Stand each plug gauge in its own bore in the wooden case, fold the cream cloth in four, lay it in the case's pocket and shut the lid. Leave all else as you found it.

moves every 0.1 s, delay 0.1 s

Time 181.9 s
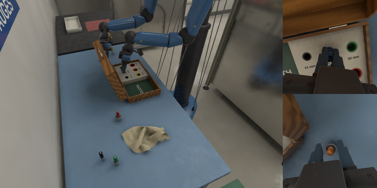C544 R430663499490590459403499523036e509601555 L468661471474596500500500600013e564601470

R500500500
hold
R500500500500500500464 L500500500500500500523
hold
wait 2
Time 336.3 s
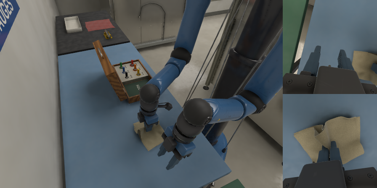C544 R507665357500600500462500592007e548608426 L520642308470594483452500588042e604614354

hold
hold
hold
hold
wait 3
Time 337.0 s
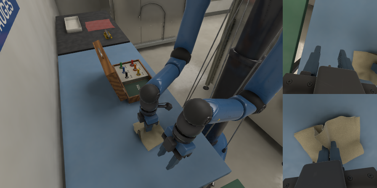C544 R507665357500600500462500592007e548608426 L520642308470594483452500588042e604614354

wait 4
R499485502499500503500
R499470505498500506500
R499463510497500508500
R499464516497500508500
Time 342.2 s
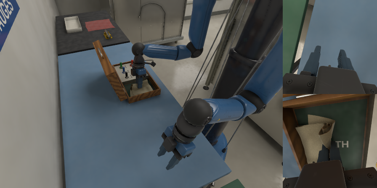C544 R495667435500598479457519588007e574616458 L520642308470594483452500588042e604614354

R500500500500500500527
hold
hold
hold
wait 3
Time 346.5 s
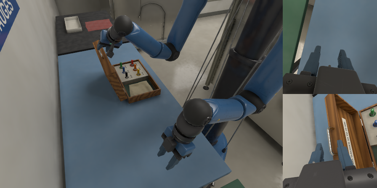C544 R449601435445567550584543535034e538609439 L520642308470594483452500588042e604614354

hold
hold
R494508506500500500488
R488516511
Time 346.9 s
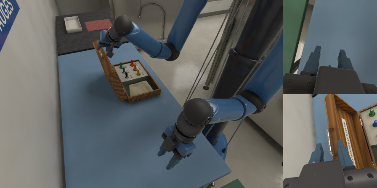C544 R449602436445567550584543534034e537609439 L520642308470594483452500588042e604614354

R487516512
R490512510
R495506505
hold
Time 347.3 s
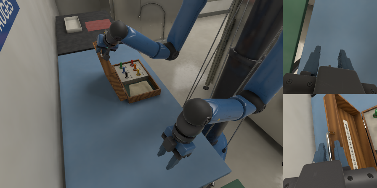C544 R444608440446567551584542534022e538609442 L520642309470594483452500588042e604614354

hold
hold
R500500500
hold
hold
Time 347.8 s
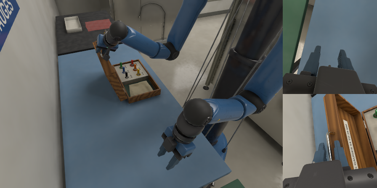C544 R444608440445567550584543534022e538609442 L520642308470594483452500588042e604614354

hold
R501500500500500500497
hold
hold
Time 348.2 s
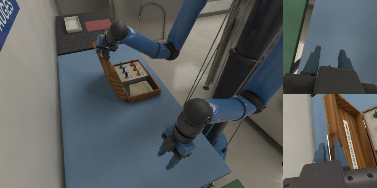C544 R444608440445567550584543534022e538610442 L520642308470594483452500588042e604614354

hold
hold
R500499500500500500497
hold
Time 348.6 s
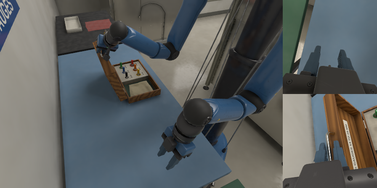C544 R444608440445567550584543534016e538610442 L520642308470594483452500588042e604614354

R500500500500500500497
hold
R500500500500500500497
hold
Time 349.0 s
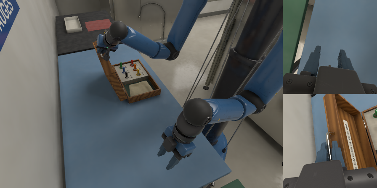C544 R444608440445567550584543534010e538609442 L520642308470594483452500588042e604614354

R501500501500500500497
hold
hold
R502500501
R509497504500499499500
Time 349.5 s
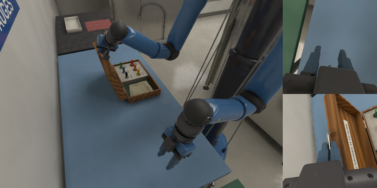C544 R444608440445567550584543534008e538609442 L520642308470594483452500588042e604614354

R518495507
R530493512501500498500
R539493516502500498500
R544496518502500498500 L501499500
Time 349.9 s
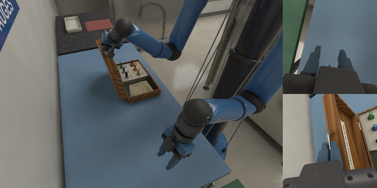C544 R452606443446568550584542534008e542611444 L520642308470594483452500588042e604614354

R546500518502500497500
R545504518502500497500
R544508518501500497500
R544513518501500497500
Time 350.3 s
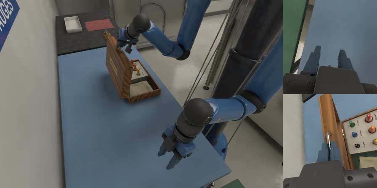C544 R471606451448569551586538535007e557615451 L520642308470594483452500588042e604614354

R543517517
R541521516501501498500
R539525516501501497500
R536529515501500497500
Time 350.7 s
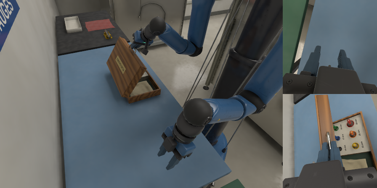C544 R490613459450569552587535536008e577615463 L520642308470594483452500588042e604614354

R534531513501501498500
R531535512501501497500
R528538511
R524540510500501497500
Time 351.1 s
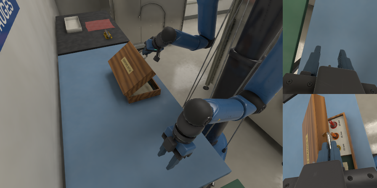C544 R505627465453570554588531537008e596609476 L520642308470594483452500588042e604614354

R521541508500501497500
R516541506500501498500
R512538505500501498500
R508528503500501498500
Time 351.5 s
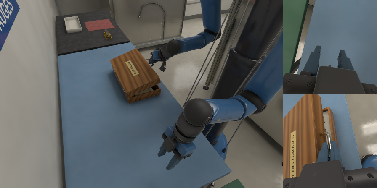C544 R514645469454570554588529537008e605603485 L520642308470594483452500588042e604614354

R505519502
R503515501500501498500
R503513501
R502507501
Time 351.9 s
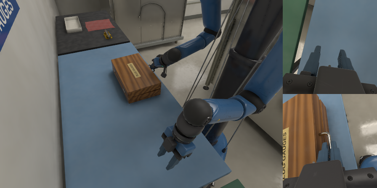C544 R516656470455571555589527538008e605602486 L520642308470594483452500588042e604614354

hold
hold
R501502501499501498514
hold
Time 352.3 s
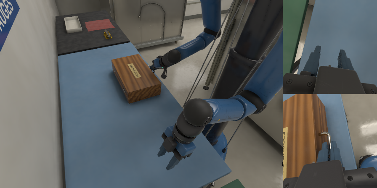C544 R516657470455571555589527538008e605602486 L520642308470594483452500588042e604614354

hold
hold
hold
R500499500500501500500
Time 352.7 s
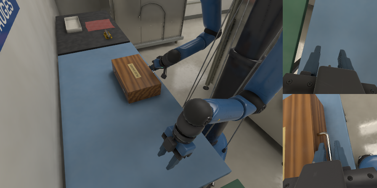C544 R517658470456572555589526537022e605603485 L520642308470594483452500588042e604614354

R503493495
R509481486
R513468482499500502500
R512457483497500507500
